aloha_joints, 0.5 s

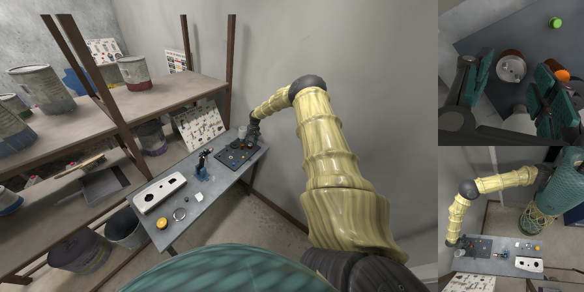R joints 108 31 10 63 -26 -46 6, 876 -547 61, 0 0 -100, 23 97 0, 55. Torso joints 762. Base. Head -19 42. Camera 130 -28 801, 70 -24 -67, -32 -95 0
[1.887, 0.536, 0.177, 1.099, -0.458, -0.811, 0.099, 0.49, 0.762, 0.000, 0.000, 0.000, -0.330, 0.731]

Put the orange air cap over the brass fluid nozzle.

[1.835, 0.528, 0.186, 1.068, -0.449, -0.792, 0.092, 0.49, 0.762, 0.000, 0.000, 0.000, -0.330, 0.730]
